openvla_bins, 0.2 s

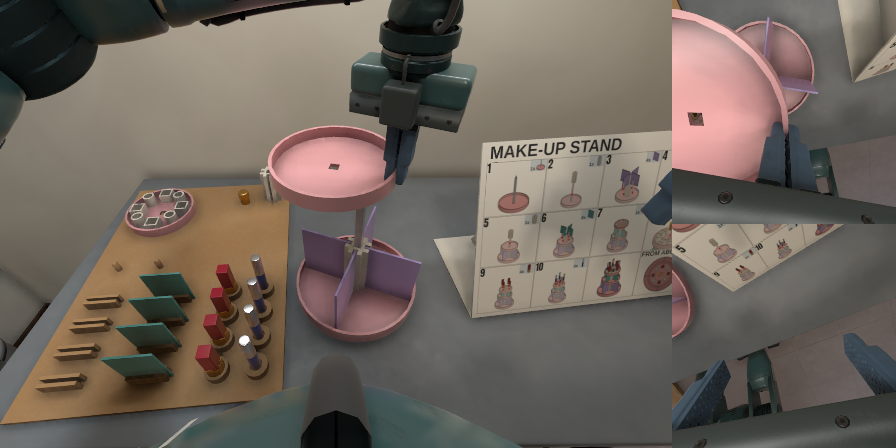R 351 -8 261, 1 72 70, 99 10 -12, 110. L 74 -64 366, 0 71 70, 91 30 -30, 2. Base. Camera 498, 0 -71 -70

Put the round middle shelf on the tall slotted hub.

128 128 128 128 128 128 255 146 138 123 128 135 135 1 128 128 128
